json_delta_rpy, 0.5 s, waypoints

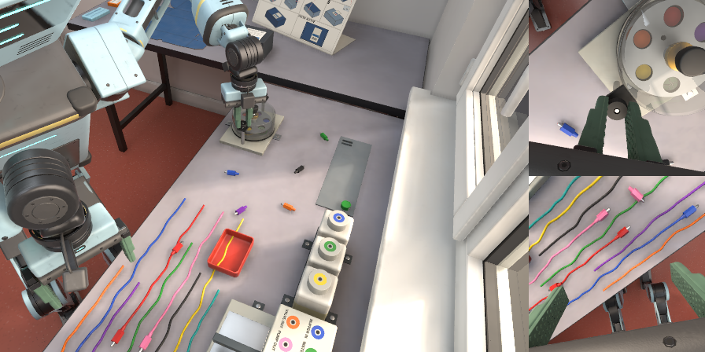R 499 9 199, 0 0 -100, 0 -100 0, 110. L 247 526 93, 0 0 -100, 39 92 0, 20. Base. Camera 858 3 732, -48 49 -73, 67 74 6

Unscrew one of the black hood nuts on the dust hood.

{"right": {"position": {"x": 0.0, "y": -0.1, "z": 0.0}}, "left": {"position": {"x": -0.2, "y": -0.1, "z": -0.1}, "rotation": {"roll": 0.2, "pitch": -0.2, "yaw": -41.2}, "grip": 0.28}, "base": {"forward": -0.1, "left": 0.0, "turn_left": 0.0}}
